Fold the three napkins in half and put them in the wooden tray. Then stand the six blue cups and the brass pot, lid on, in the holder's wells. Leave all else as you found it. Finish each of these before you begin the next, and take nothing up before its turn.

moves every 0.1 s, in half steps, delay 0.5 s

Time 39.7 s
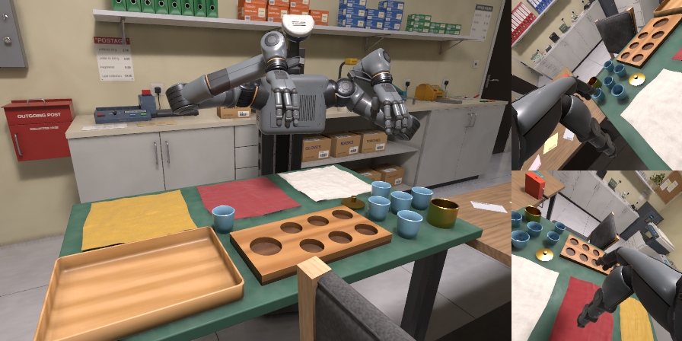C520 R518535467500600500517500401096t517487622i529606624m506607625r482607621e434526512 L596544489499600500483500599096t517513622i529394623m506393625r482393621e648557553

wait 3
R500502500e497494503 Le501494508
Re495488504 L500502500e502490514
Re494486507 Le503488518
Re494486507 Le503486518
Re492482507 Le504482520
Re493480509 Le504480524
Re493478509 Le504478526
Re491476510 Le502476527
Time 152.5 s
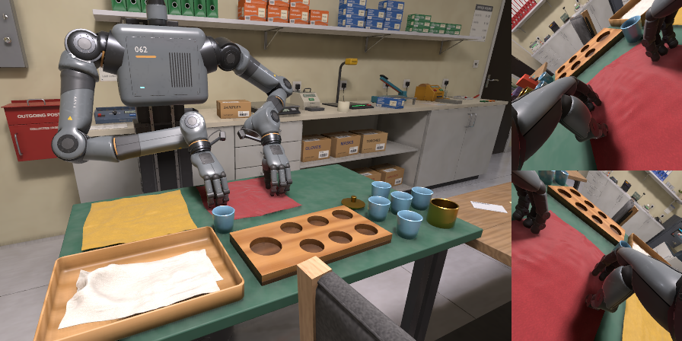C520 R470589449506600501546498411040t516519623i526575625m506575625r485571621e366555461 L509589467496600497463501593033t517477623i526428624m506426624r485429621e522523578

Rt501512498i500495499m500497499r500498500 L503504497t501500500
R502504495r500498500 Lt500501500i500499500r500498500
R502500499500500500500t500498501i500502501m500501501r500501500 L500502500t500502500m500499500r500495500
R500500500t500500501i500500501m500500501r500497500 L500502500i500498500r500495500
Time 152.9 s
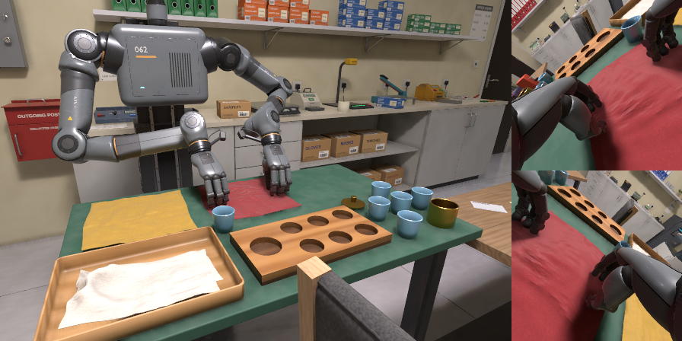C520 R470589448506600501546498411038t517519624i526572625m506574625r485570621e366555461 L509589466496600497463502593028t517475623i526430624m506429624r486433621e522524578

Rt500503500i500497500m500498500 Lt500502501
Rt500507499i500494499m500497500r500496500
Rt500507499i500494499m500496500r500497500 Lt500502501r500499500
Rt500503500i500497500r500497500
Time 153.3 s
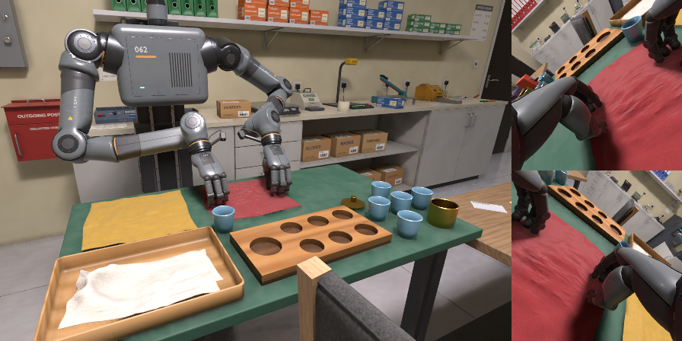C520 R470589448506600501546498411023t517529622i525567624m506571623r486568621e366555461 L510589466496600497463502593030t517476623i526430624m506430624r486433621e522524578

Rr500497500
Rt500498500m500497499r500497500 Lt501503500
R500502500t500498500m500497500r500497500 Lt501500500i500499500r500503500
Rm500498500 Lt501495499i500501500m500501500r500505500
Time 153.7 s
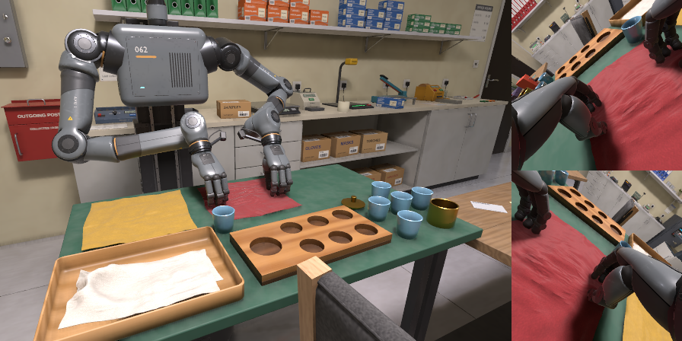C520 R470589448506600501546498411019t517532622i525564624m506569624r486565621e366555461 L510589466496600497463502593031t516477623i526428624m506429624r485429621e522524577

R500502500t500498500i500501500 L500502500t500499500r500501500
R500504500t500498501 Lt500499500i500500501m500500501r500503500
Lt500495499i500502500m500501500
Rt500501500i500499500 L500504500t500501500i500499500m500499500r500499500
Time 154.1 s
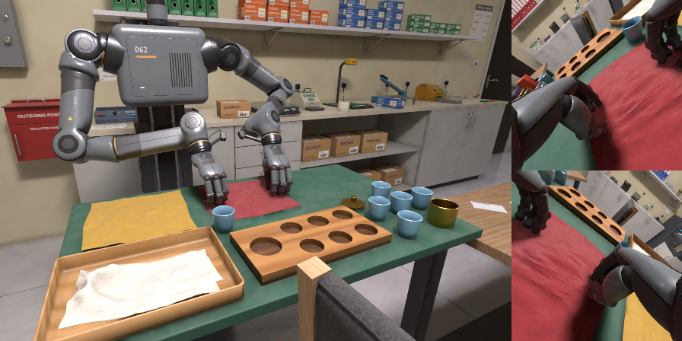C520 R470589448506600501546498411015t517533622i525562624m506567624r486561621e366555461 L510589466496600497463502593032t517477623i526428624m506429624r485428621e522524577

Ri500499500 Lt501496500i500502500m500501500r500502500
Rt500499500 L502502499t501493499i500503499m500502499
Ri500501500 L501502497t501491498i500505499m500503499
Lt501491498i500505499m500503499r500502500
Rt500498500 L501502497
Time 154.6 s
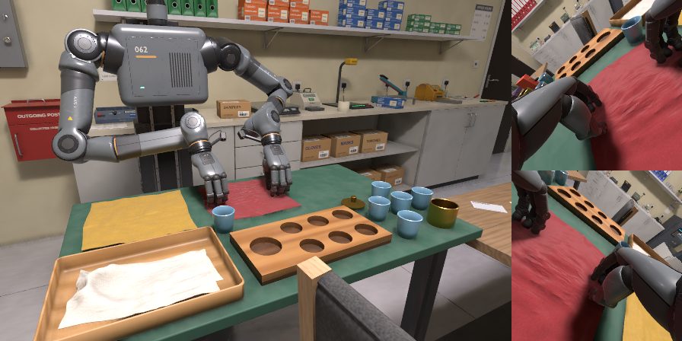C520 R470589448506600500546498411017t517531623i525563624m506567624r486560621e366555461 L510589466496600497463502593029t516475623i526429625m506430624r486433621e522524577

L501502497m500502500
Lt500497500i500502500m500502500r500502500
R500504500t500501500i500499500 L502504499
R501504497t500504500i500498500m500498500 Lm500502500r500502500
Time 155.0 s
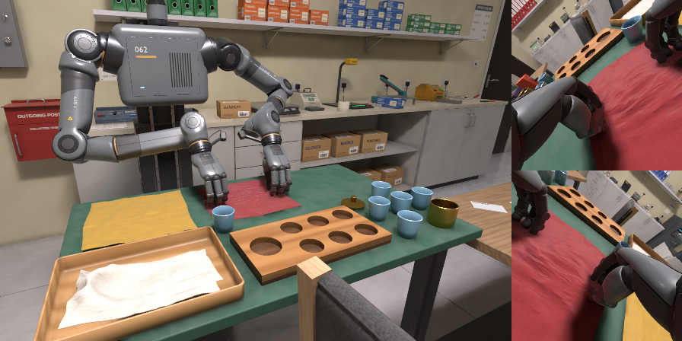C520 R470589448506600500546498411017t517531623i525563624m506566624r486560621e366555461 L510589466496600497463502593019t517468622i525433624m506432623r486435621e522524577

Rt500505500i500497500 L500504500t500499500r500502500
R503504497t500504500i500498500m500499500 L501504497t500498500i500501500m500502500
R502504495t500503500m500499500r500499500
R501504493m500499500r500498500 Lt500499500r500501500
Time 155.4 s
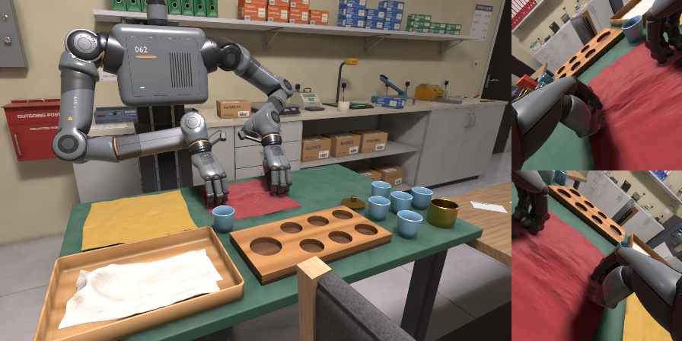C520 R470589448506600500546498411018t517530622i525563624m506566624r486560621e366555461 L510589465496600496463502593014t518466622i525436624m506434623r486436621e522524577

R501504493t500497500i500505500m500501500r499506500 Lt499500500r500501500
R503504492t500499500i500504501m500500501r500505500 L501504497t500497499i500502500m500502500
Lm500503500r500501500
Rm500499500 L501504497t500496499
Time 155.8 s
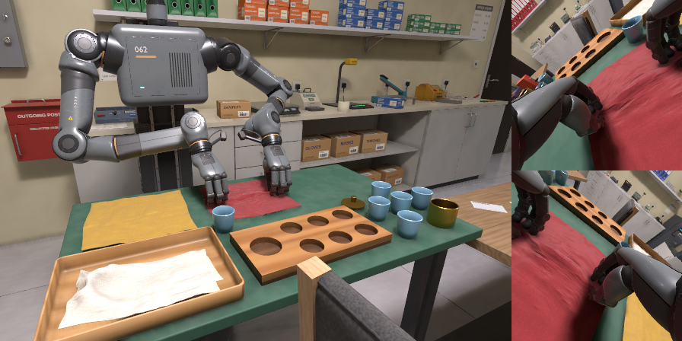C520 R470589448506600501546498411016t516531623i525561624m506565624r486560621e367555461 L510589465496600496463502593012t518465622i525437624m506435623r486438621e522524577

R500504496 Li500501500r500501500
Rt500504499i500498499m500499499r500496500 L502504499i500501500m500502500r500501500
R500502496t501509499i500496499m500498500r501494500 Lt500498500i500502500r500501500
Rt501513497i500494498m500497499 L501504497m500502500r500501500
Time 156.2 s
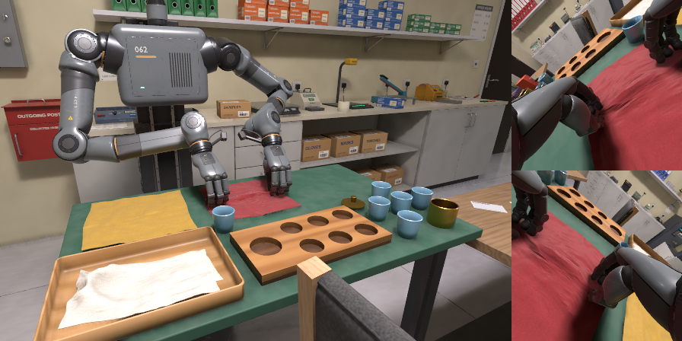C520 R471589447506600501546498411021t517527624i525565625m506565625r486564621e367555461 L510589465496600496463502593009t518463621i525438624m506436623r486439621e522525576

R502504495t500501499i500501500m500501500r500501500 Lt500498499r500501500
Rt500502499i500499500m500499500r500498500 Lt500497499i500502499m500502500r500502500
Rt500505499i500498500m500499500 L502504499
R502502499t500507499i500495499m500498500
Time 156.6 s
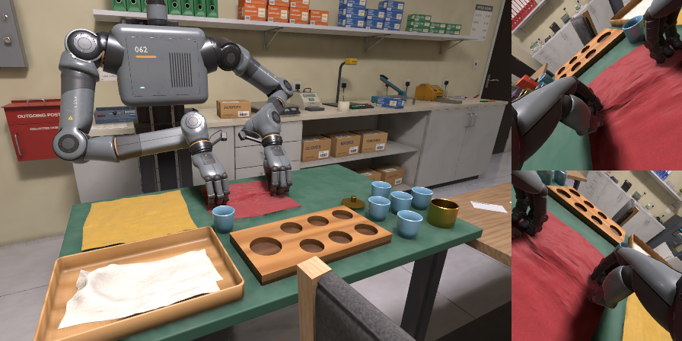C520 R471589447506600501546498411018t517529624i525563624m506563624r486561621e367555461 L510589464496600496463502593006t518462621i525440624m506438623r486440621e522525576

Li500501500
Rt500504499i500497499m500498500
R500504500r500499500
Rt500501500
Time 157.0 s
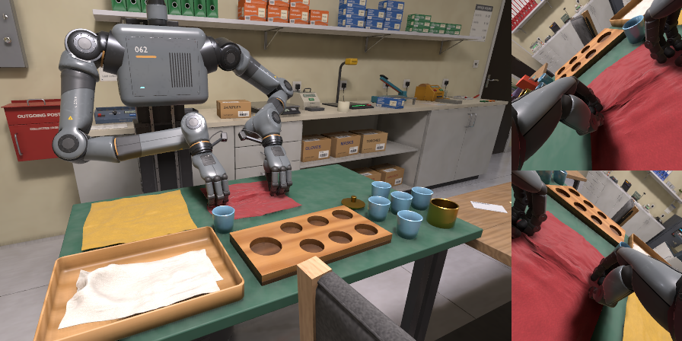C520 R471589446506600501546498411010t518535622i525560624m506561624r486558621e367555461 L510589464496600496463502593003t518461621i525441623m506440623r486442621e522525576

Rt500499501i500501501
Rt500497501
Ri500502501r500499500 L500504500
Rt499497501m500499501r500498500
Rt499497501
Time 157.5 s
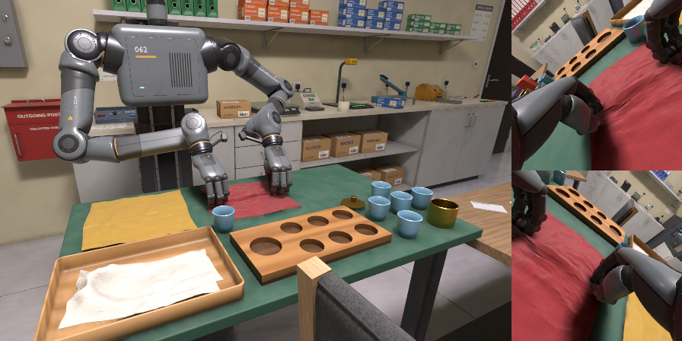C520 R471589446506600500546498411001t518541621i524556623m506560623r487556621e367554460 L510589464496600496463502593003t518461621i525441623m506440623r486443621e522525576

R500504500t499497501m500500501
Rt500497501
R501504502i500501501
R501500502
R501494502
R500486500 Lt500497500
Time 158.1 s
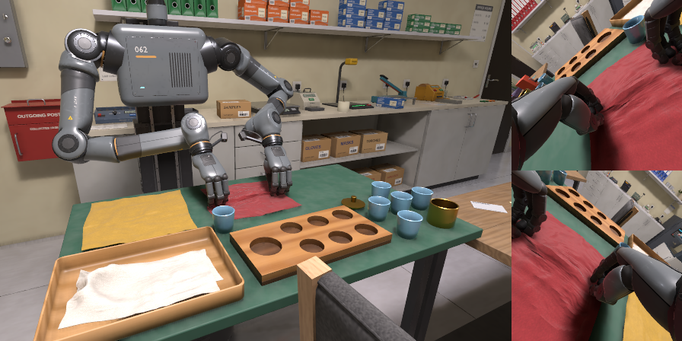C520 R471589446506600500546497411005t517537623i525558624m506559624r487554621e367554460 L510589464496600496463502593003t518461621i525441623m506440623r486443621e522525576

R500482500i500499500m500499500r500499500
R498484501t500498500i500501500m500501500r500501500 Li500501500m500501501r500501500
Rt499490501i501509501m500509501r499512501 Li500502500
R498496501t499480501i502518501m500519501r498524501 Lt500497499m500502500r500501500
R499498503t500478500i502518500m500516500r498526499 Lm500502500r500501500
R499500503i502516499m500514499 L501502502t500497499i500502499r500502500
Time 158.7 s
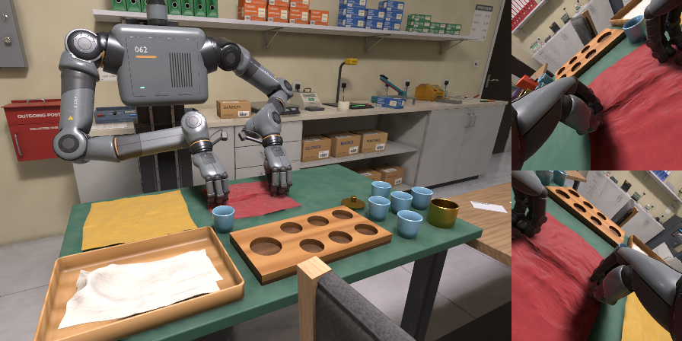C520 R471587446506600501546498411008t517535623i525559625m506560625r487554621e368554460 L510589464496600496463502593002t518460621i525442623m506440623r487443621e522525576

R499500503i501509499m500508499r499509499 L501496502
R499500503 L501490502m500502500
R497500503 L500486500
R497498503 L500486500i500502500
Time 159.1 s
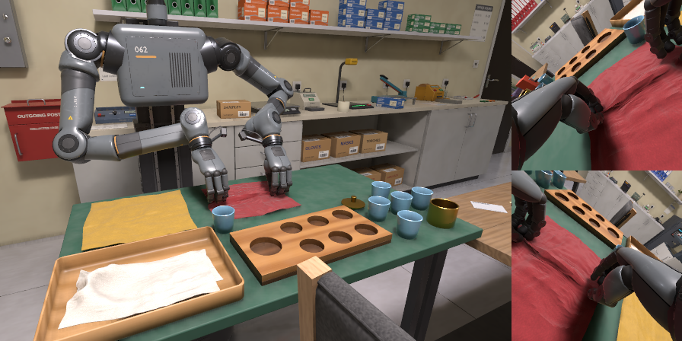C520 R471585446506600501546498411033t516522624i526571626m506572626r485570622e367554460 L510589464496600496463502593001t518459621i524442624m506441623r487444621e522525576

R497498503 L500486500
R500500504 L500488500
R500500504 Lt500497499m500501500
Li500502499r500501500
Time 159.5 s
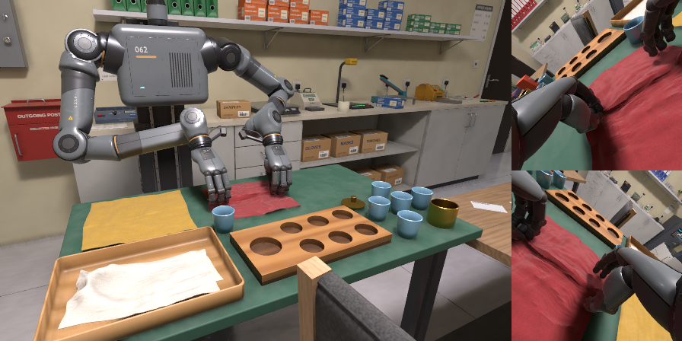C520 R470585447506600501546498411055t517511624i527583625m506583624r484583621e367555461 L511588464496600496463502593000t518458621i524443623m506443623r487445621e523524576

hold
Li500503499
hold
hold
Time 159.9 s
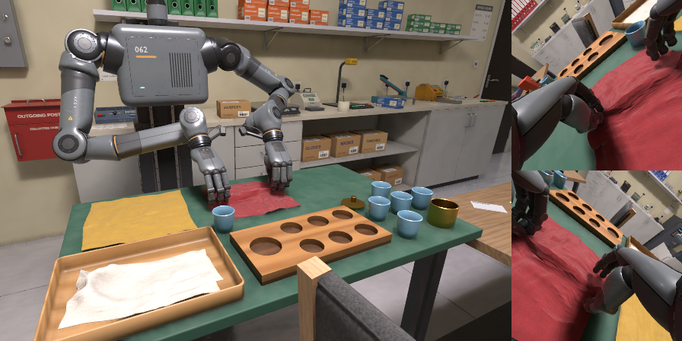C520 R470585448506600501546498411056t517511623i527583625m506583624r484583621e367555461 L511585464496600496463502593000t518458621i524443624m506443623r487445621e523523576

R500502500t500506500i500495500m500495500r500495500
R502506499
R504512498501500502500t500506500i500495500m500495500r500495500
R506514500503500501500t500502500i500499500m500499500r500496500
R506512500503500501500t500505500i500497500m500499500
R504508500t500499500i500499500
Rt500504500i500497500m500498500
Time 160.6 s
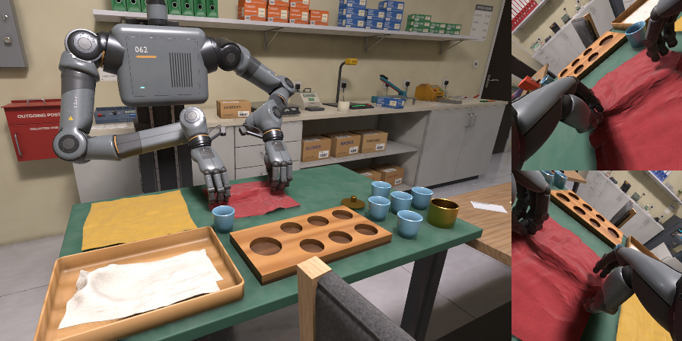C520 R470585448506600501546498411051t517513624i527581625m506581625r484581621e367555461 L511585464496600496463502593000t518457621i524443624m506444623r487446621e523523576

Rt500499500i500499500
hold
hold
hold
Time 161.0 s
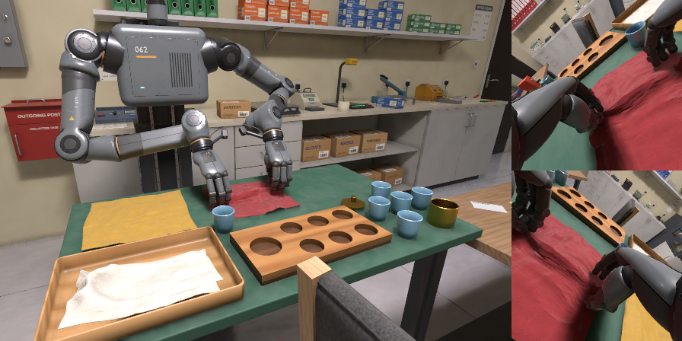C520 R471588448505600502546500411043t517518624i526577625m506578624r485576621e368555461 L511585464496600496463502593000t518457621i524443624m506444623r487446621e523523576

R500502500
hold
R500502500
R500502500
R500502500
R500502500
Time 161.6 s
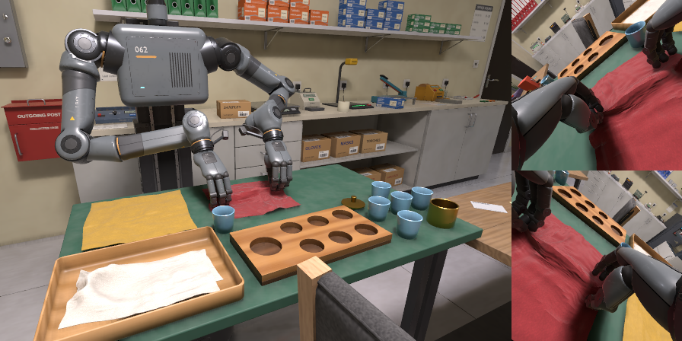C520 R471588448505600502546500411042t517518624i526576625m506576624r485576621e368555461 L511585464496600496463502593000t517457621i524443624m506444623r487446621e523523576

hold
hold
R500502500t500502500i500498500r500495500
Rt500506499i500496499m500499500r501494500
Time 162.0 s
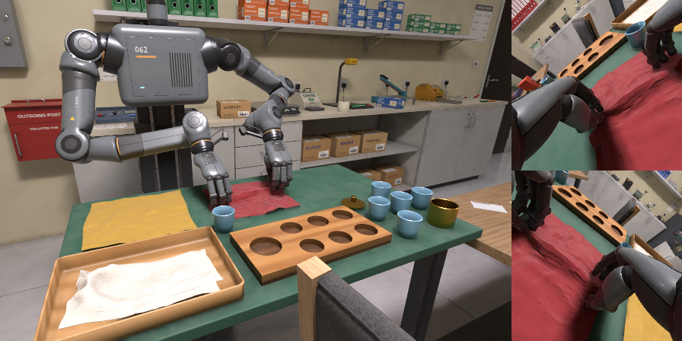C520 R471589447505600502546500411042t517518624i526576625m506576624r485576621e368555461 L511585464496600496463502593000t518457621i524443624m506444623r487446621e523523576

Rt501510499i500494499m500497500
Rt501510498i500495499r500497500
Rt500497501i500503501m500499501r500504500
Rt499493501
Rt499494501i500503501m500498500r500503500
hold
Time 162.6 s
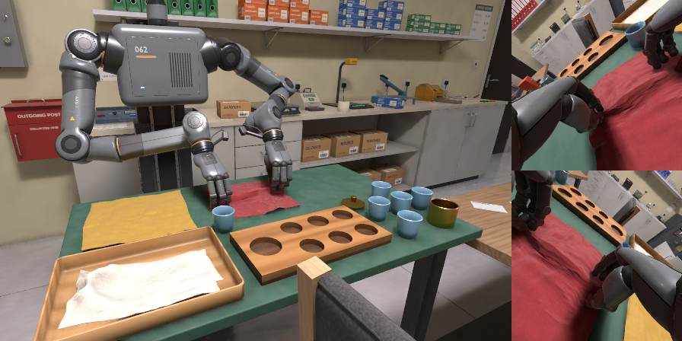C520 R471589447505600502546499411035t517522623i526572624m506575624r485571621e368555462 L511585464496600496463502593000t518457621i524443624m506444623r487446621e523523576

Rm500497500
Rm500497500
Rt500502500i500498500m500499500r500496500
Rt500506499i500496499m500498499r501494500
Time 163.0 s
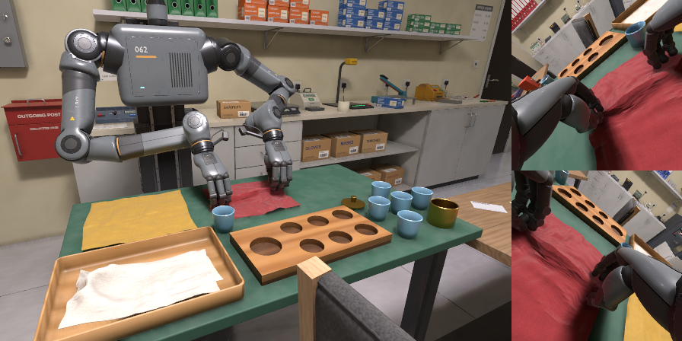C520 R471589447505600502546499411037t517520623i526574625m506575625r485574621e368555461 L511585464496600496463502593000t518457621i524443624m506444623r487446621e523523576

Rt500501500i500498500m500499500r500497500
Rt500504499i500497499m500497499r500496500
Rt500500501i500499500m500496500r500501500
Rt500502500i500498500m500499500r500498500
Rt500505500i500497500m500498500
Rt501510498i500494499m500497499r500497500
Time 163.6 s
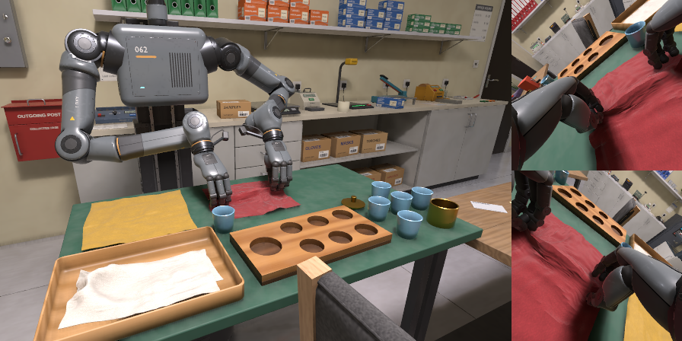C520 R471589447505600502546499411032t517524623i526571625m506574624r485569621e368555461 L511585464496600496463502593000t518457621i524443624m506444623r487446621e523523576

Rt501508498
Rt500495501i500503501m500497501r500503500
Rt499493502i500504501m500497501r500503500
Rm500497501
Rm500497500
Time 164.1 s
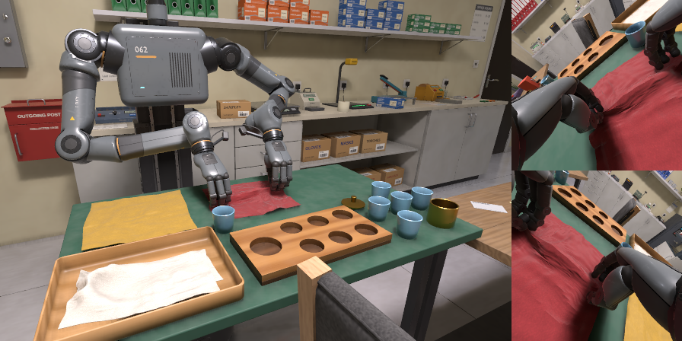C520 R471589447505600502546499411027t517527623i525568624m506573624r486567621e368555461 L511585464496600496463502593000t518457621i524443624m506444623r487446621e523523576

Rm500496500
Rt500501500i500499500m500496500r500498500
Rm500495500
R499502503m500495499
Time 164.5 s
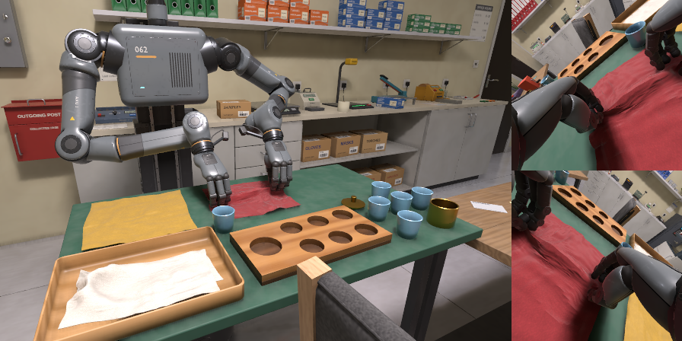C520 R471589447505600502546499411027t517526624i525568625m506571625r485569621e368555461 L511585464496600496463502593000t518457621i524443624m506444623r487446621e523523576

Ri500499500m500495499
R498500501t500503499i500499500m500498499r500496500
R500500500t500507498i500497499m500499499r501494500
Rt501511497i500495498m500498499
R500500500i500495499
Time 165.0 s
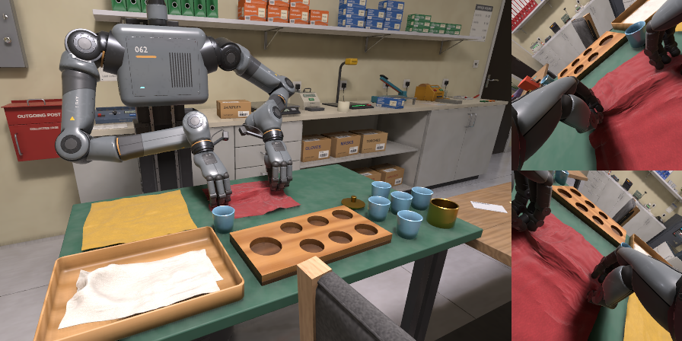C520 R471588447505600502546499411026t517526624i525568625m506568625r486567621e368555461 L511585464496600496463502593000t518457621i524443624m506444623r487446621e523523576

R500502500
hold
R500502500t500502500i500498500m500499500r500499500
hold
